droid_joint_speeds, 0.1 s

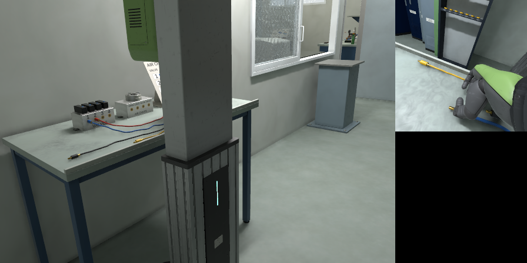R joints 25 31 47 -108 164, 361 -533 878, -1 -32 -95, -100 1 1, 14, tips 17 26 107, 17 68 108, 6 44 74, -10 40 66. Torso joints 851. Base. Camera -743 734 1343, 62 -71 -32, -76 -65 -4

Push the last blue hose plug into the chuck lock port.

[0.16, -0.03, -0.37, 0.20, 0.15, 0.85, 0.000, 0.000, 0.000, 0.000, 0.000, 0.000, 0.000, 0.000, 0.000, 0.000, 0.000, 0.000, 0.000, 0.000, 0.000, 0.00]
